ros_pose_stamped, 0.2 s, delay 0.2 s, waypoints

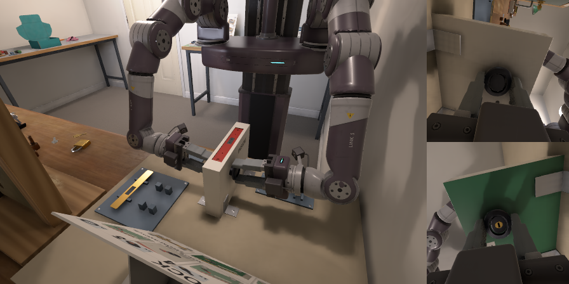R 478 -48 112, 5 99 -16, -2 -15 -99, 40. L 482 41 112, -8 -98 -18, -3 -17 98, 40. Base. Camera 892 139 491, -77 -31 -56, -36 93 -3
right_pose: {position: {x: 0.4781, y: -0.0478, z: 0.1124}, orientation: {x: -0.760, y: 0.026, z: -0.013, w: 0.650}}
right_gripper: {position: 0.0403}
left_pose: {position: {x: 0.4820, y: 0.0409, z: 0.1122}, orientation: {x: 0.766, y: -0.039, z: -0.022, w: 0.641}}
left_gripper: {position: 0.0402}
base: {forward: 0.0000, left: 0.0000, turn_left: 0.000}

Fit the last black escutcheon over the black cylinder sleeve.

right_pose: {position: {x: 0.4785, y: -0.0402, z: 0.1103}, orientation: {x: -0.705, y: 0.024, z: -0.015, w: 0.709}}
right_gripper: {position: 0.0302}
left_pose: {position: {x: 0.4813, y: 0.0350, z: 0.1103}, orientation: {x: 0.711, y: -0.038, z: -0.024, w: 0.702}}
left_gripper: {position: 0.0302}
base: {forward: 0.0000, left: -0.0002, turn_left: 0.000}
